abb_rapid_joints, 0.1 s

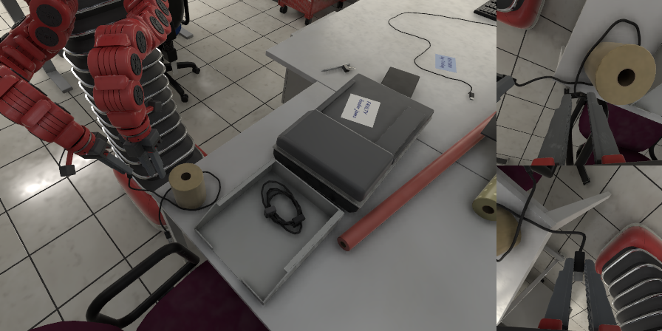R joints 35 1 31 32 90 -32 -116, 398 -257 55, 19 36 -91, -82 -46 -35, 14. L joints -83 17 29 13 30 -36 -12, 512 -210 117, 13 1 -99, 85 52 12, 20. Torso joints 704. Camera 981 -352 730, -42 43 -80, 69 72 2
T_ROB_R: MoveAbsJ [35.4,0.9,31.1,32.3,90.1,-32.2,-116.2], vmax, fine, tool0;
T_ROB_R: g_MoveTo 14.0;
T_ROB_L: MoveAbsJ [-83.3,16.5,28.7,12.9,29.8,-36.0,-12.0], vmax, fine, tool0;
T_ROB_L: g_MoveTo 20.0;
Set_torso [703.8];

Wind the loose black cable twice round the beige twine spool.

T_ROB_R: MoveAbsJ [35.5,0.9,31.1,32.3,90.2,-32.3,-116.1], vmax, fine, tool0;
T_ROB_R: g_MoveTo 0.1;
T_ROB_L: MoveAbsJ [-81.8,16.0,25.9,12.0,26.8,-33.7,-25.8], vmax, fine, tool0;
